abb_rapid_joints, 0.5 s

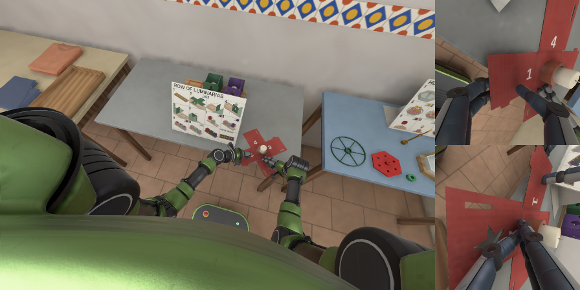R joints 7 -4 86 5 -80 -62, 493 -175 3, 43 58 -69, 41 56 72, 0, tips 0 21 141, 12 25 158, -12 25 158. L joints -22 -8 86 69 -33 101, 468 -36 21, 27 -40 -87, 50 -72 48, 28, tips 0 23 145, 12 -23 146, -12 -22 146. Torso joints 723. Base. Camera 91 17 908, 43 12 -89, 27 -96 0
T_ROB_R: MoveAbsJ [7.2,-3.6,86.4,5.3,-79.7,-61.7], vmax, fine, tool0;
T_ROB_R: g_MoveTo 0.0;
T_ROB_R: Set_thumb [0.0,21.3,140.5];
T_ROB_R: Set_index [11.5,25.1,157.9];
T_ROB_R: Set_middle [-11.5,24.8,157.9];
T_ROB_L: MoveAbsJ [-21.9,-7.8,86.0,69.5,-33.2,101.0], vmax, fine, tool0;
T_ROB_L: g_MoveTo 28.0;
T_ROB_L: Set_thumb [0.0,22.6,145.1];
T_ROB_L: Set_index [11.5,-23.0,146.1];
T_ROB_L: Set_middle [-11.5,-22.0,146.4];
Set_torso [723.3];
Set_base [0.0,0.0,0.0];

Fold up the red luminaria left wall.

T_ROB_R: MoveAbsJ [6.7,-3.3,85.6,4.6,-79.9,-61.0], vmax, fine, tool0;
T_ROB_R: Set_thumb [0.0,36.4,126.3];
T_ROB_R: Set_index [11.5,0.0,153.8];
T_ROB_R: Set_middle [-11.5,2.9,154.3];
T_ROB_L: MoveAbsJ [-28.1,-0.7,94.7,28.2,-45.9,144.6], vmax, fine, tool0;
T_ROB_L: g_MoveTo 0.0;
T_ROB_L: Set_thumb [0.0,2.0,137.7];
T_ROB_L: Set_index [11.5,-5.6,140.7];
T_ROB_L: Set_middle [-11.5,-4.7,140.9];
Set_base [-0.1,0.0,0.0];
